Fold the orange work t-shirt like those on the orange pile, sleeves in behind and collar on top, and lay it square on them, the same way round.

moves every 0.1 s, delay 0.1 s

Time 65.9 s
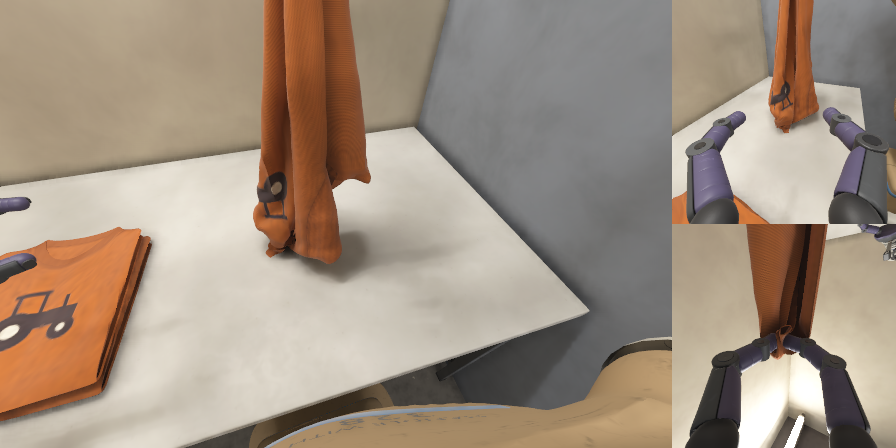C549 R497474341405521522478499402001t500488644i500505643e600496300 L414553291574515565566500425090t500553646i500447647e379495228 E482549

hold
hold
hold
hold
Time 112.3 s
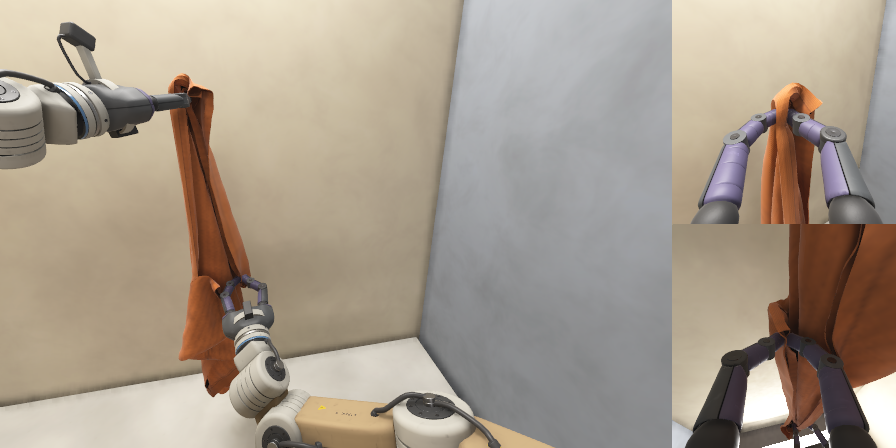C519 R448577373459480589409500458000t500493647i500508648e530585297 L432486369523479595597499477000t500507647i500490648e392506250 E486518

R511495500501499497500 L501500497499500501500
R516494500501499495500 L500501497498500501500
R520493500501499493500 L500501496498500501500
R523491501501498491500 L500503495498501501500
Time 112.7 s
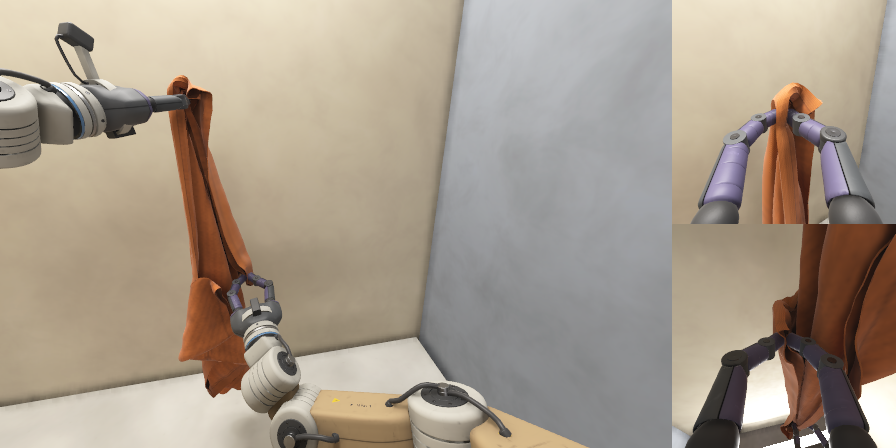C519 R452576374457481588410506457000t500493647i500508648e536585300 L432486368523481596597500477000t500507647i500490648e392506250 E486518

R525490502501498490500 L499504495498501501500
R526490502501498490500 L499504495497501501500
R527490502501498490500 L498503494497501501500
R528489502501498489500 L498503494497501501500
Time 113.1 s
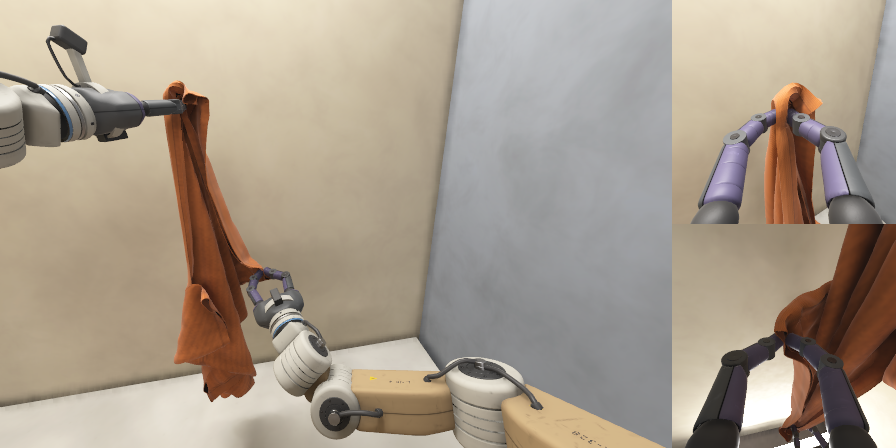C519 R461573375452487587413519455000t500493647i500508648e550583308 L430489367524485596597500476000t500507647i500490648e390506248 E486518

R528489502501498489500 L499504494497501501500
R527488502501497489500 L499504495497501501500
R526487501501497489500 L499505495497501501500
R525485501501498489500e532482506 L498505494497501501500
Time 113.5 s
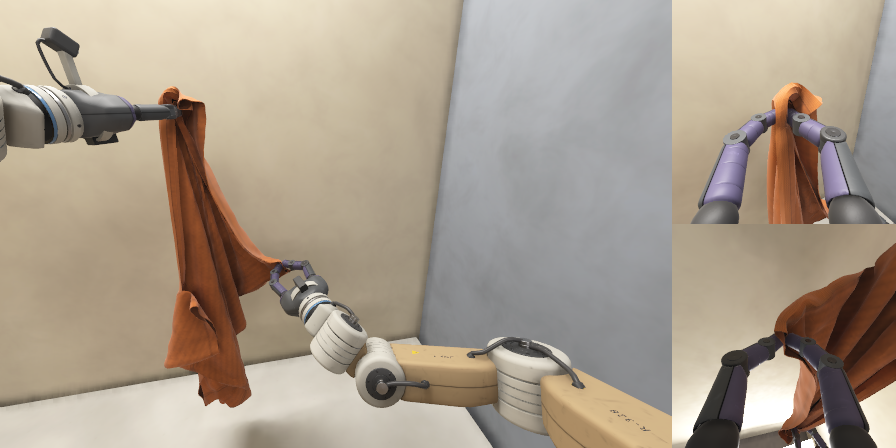C519 R472569376448494585419534453000t500493647i500508648e565578313 L429491365526489596597500474000t500507647i500490648e388506246 E486518

R524484500502498489500 L499505493497501501500
R523483500501497489500 L499505493498501501500
R523482500501497489500 L499506493498501501500
R522481499501498490500 L499506494497501501500
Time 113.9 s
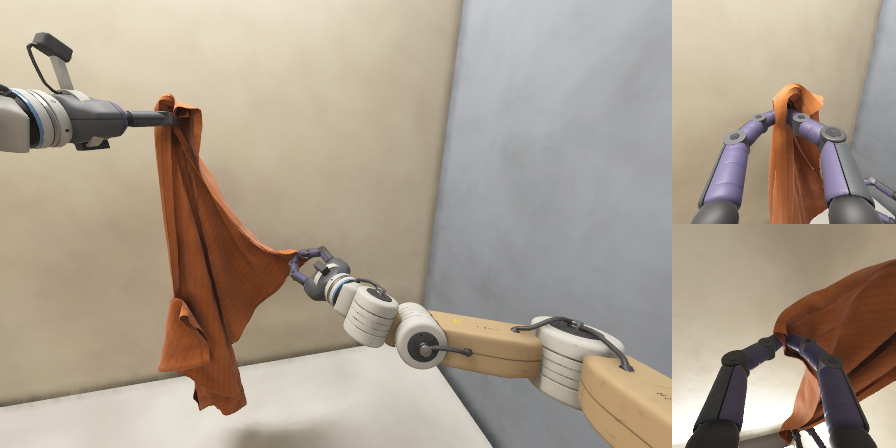C519 R482562377445500583427547451000t500493647i500508648e579571314 L428494363527493596596501473000t500507647i500490648e386506244 E486518

R522481499501498489500 L499506494497501501500
R522481500501498489500 L499505493497501501500
R521482500500497489500 L499505493497501501500
R521482499500497489500 L499506493497501501500
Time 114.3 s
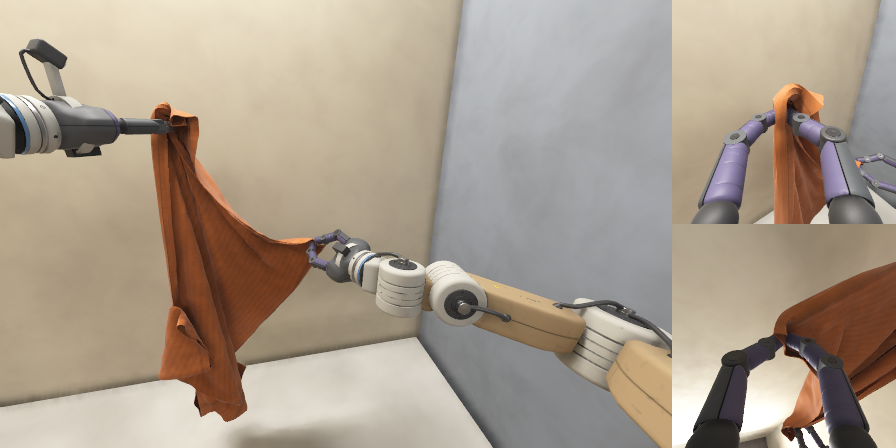C519 R491555377443507582436559450000t500493647i500508648e588564314 L427497361529498596596501471000t500507647i500490648e385507242 E486518

R521480499501498488500 L499507493
R520480499501498489500 L499506494498500501500
R520478500500498489500 L499506494497501501500
R518477500500498488500 L499506494497501501500
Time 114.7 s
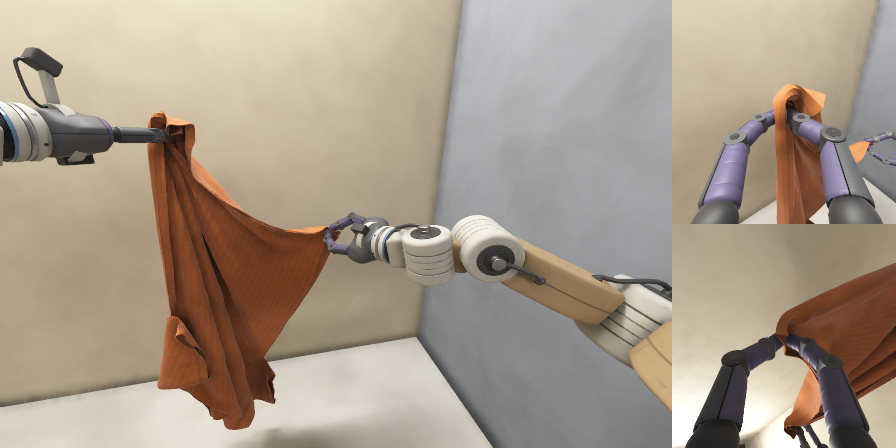C519 R499547377442515580448569449000t500493647i500508648e594555313 L427501359529502596596501471000t500507647i500490648e383507240 E486518

R515476499501498488500 L498506494497501501500
R514475499501498489500 L498506494497501501500
R513473499501498489500 L499507494497501501500
R513472498501498489500 L500507495497501501500
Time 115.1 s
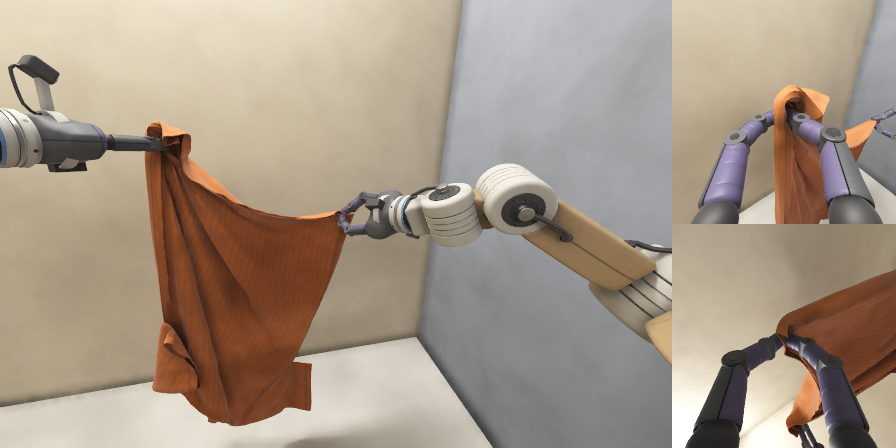C519 R506537378442523578462577449000t500493647i500508648e595544312 L426504357531506595595501469000t500507647i500490648e382507238 E486518

R512473498501498489500 L499507495497501501500
R513473499501498489500 L499507495497501501500
R512473498501498489500 L499507495e500499500
R512473498501498489500 L499507495498501501500
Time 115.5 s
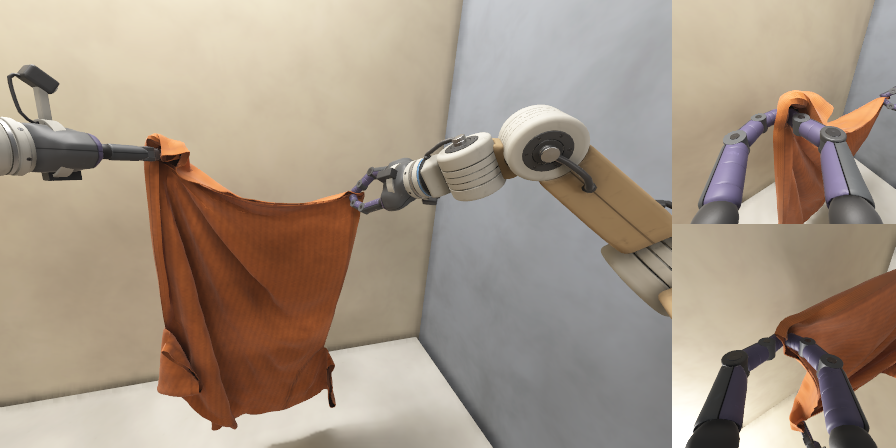C519 R511527378444531577476583449000t500494647i500508648e594533311 L425508356532511594595501468000t500507647i500490648e381508237 E486518

R512474498501499490500 L499506495497501501500
R510477498501499491500e492474492 L499505495
R509480498501499492500e495475490 L500504496498500501500
R508484498501499494500e496480491 L500503497
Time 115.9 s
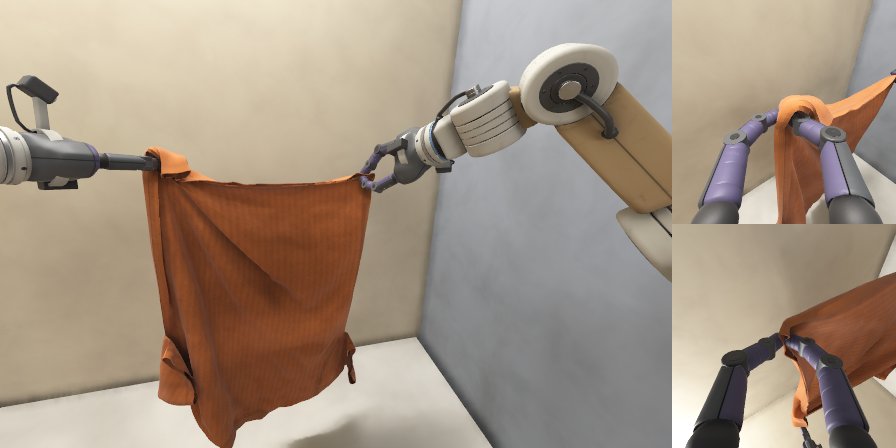C519 R515518378447537576488586450000t500494647i500508648e591522308 L425511354533514593594500467000t500507647i500490648e380508236 E486518

R506487498501499496500e496486494 L500502497499501500500
Ri500451458
R501496499500500499500
hold
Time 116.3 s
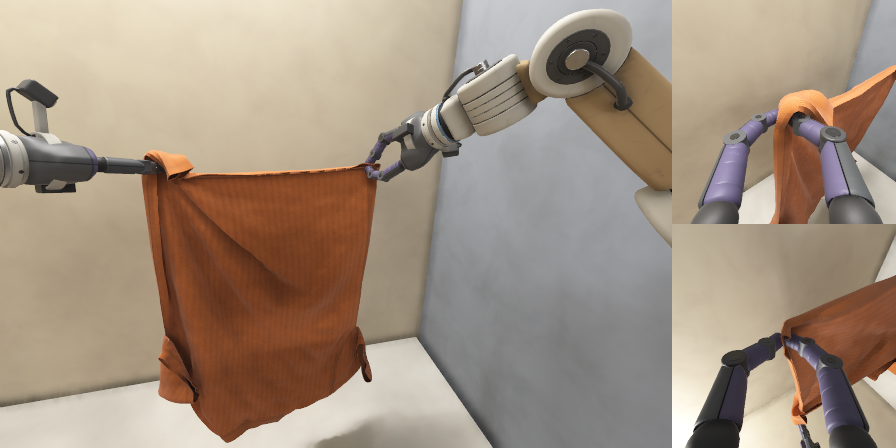C519 R517513378448540576494587450000t500494647i500508648e591516305 L425513354534515593594500466000t500507647i500490648e380508236 E486518

hold
hold
hold
L501498498
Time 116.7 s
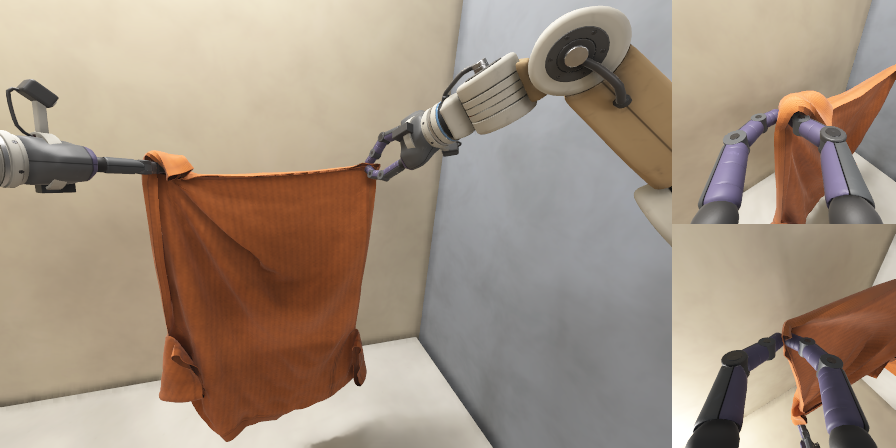C519 R517513378449540576495587450000t500494647i500508648e590516305 L425513354534515593594500466000t500507647i500490648e380508236 E486518

R500500498
L501498498
hold
hold
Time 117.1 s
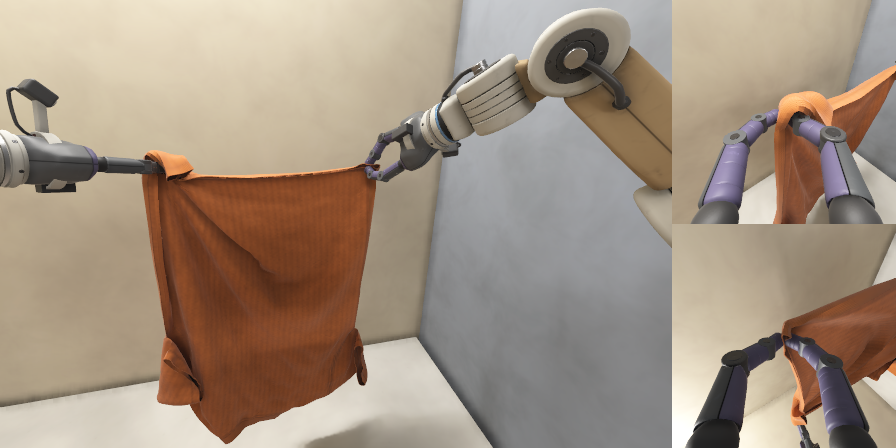C519 R517513378449540576495586450000t500493647i500508648e590516305 L425513354534515593594500466000t500507647i500490648e380508236 E486518

hold
L501499498
hold
hold
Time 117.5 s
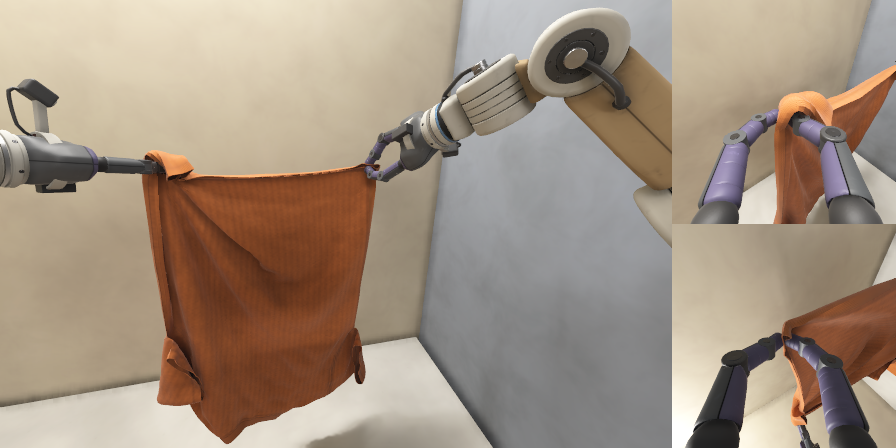C519 R517513378449540576495586450000t500493647i500508648e590516305 L425513354534515593594500466000t500507647i500490648e380508236 E486518

hold
hold
hold
hold
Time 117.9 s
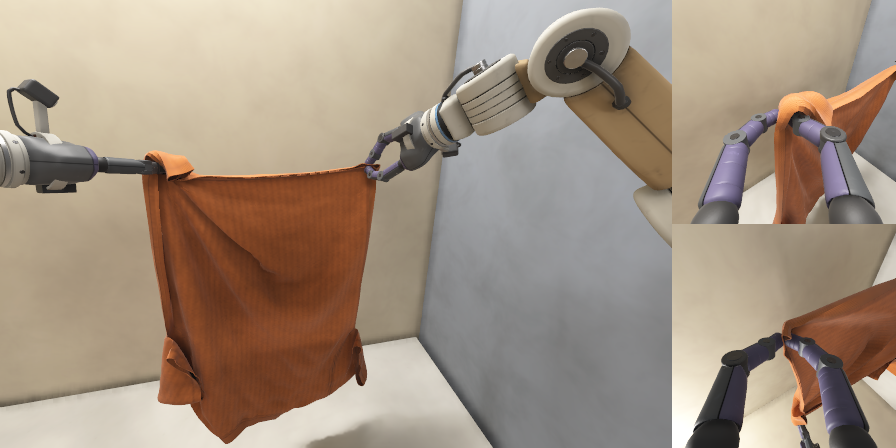C519 R517513378449540576495586450000t500493647i500508648e590516305 L425513354534515593594500466000t500507647i500490648e380508236 E486518

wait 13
E503504
E515522
E532547
E544566
E542564
